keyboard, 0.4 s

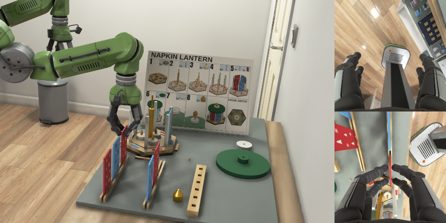R -96 518 1121, 0 100 0, -98 0 17, 7, tips 18 -12 147, 18 11 147, -18 13 147, -18 -12 147. L -385 436 1523, 0 100 0, 66 0 -75, 126, tips 18 74 147, 18 -74 147, -18 -74 147, -18 74 147. Base. Camera 657, 3 37 93, 100 -7 0

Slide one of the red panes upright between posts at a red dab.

R> x7 thumb 0 1 -1 index 0 -1 -1 middle 0 -5 0 ring 0 6 0
